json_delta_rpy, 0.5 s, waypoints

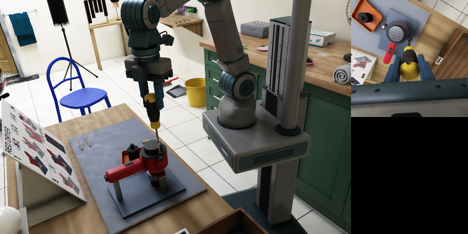R 429 278 328, 0 -1 -100, -70 72 -1, 31. Base. Camera 514 949 647, -18 -86 -48, -96 25 -9

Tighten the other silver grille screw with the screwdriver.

{"arm": {"position": {"x": 1.4, "y": 0.9, "z": -2.2}, "rotation": {"roll": 0.7, "pitch": -0.2, "yaw": -70.7}, "grip": 0.20}, "base": {"forward": 0.0, "left": 0.1, "turn_left": 0.0}}
